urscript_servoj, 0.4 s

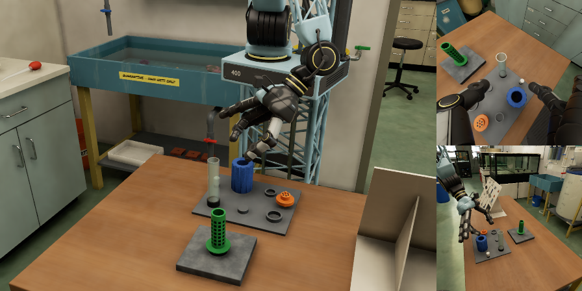R joints -18 29 29 137 -85 57 -113, 520 183 1019, 53 -43 -73, -62 -79 1, 81, tips 0 -53 175, 30 125 157, 0 51 178, -30 125 157. Torso joints 580. Camera 1315 644 1477, -74 -50 -45, -56 83 0
servoj([-0.3085, 0.5128, 0.5146, 2.3909, -1.4830, 0.9907, -1.9727])
rq_move(119)
set_thumb([0.000, -0.053, 0.175])
set_index([0.030, 0.125, 0.157])
set_middle([0.000, 0.051, 0.178])
set_ring([-0.030, 0.125, 0.157])
set_torso([0.580])

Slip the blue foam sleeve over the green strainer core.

servoj([-0.3438, 0.5726, 0.4998, 2.4354, -1.5121, 1.0066, -1.8460])
set_ring([-0.030, 0.124, 0.157])
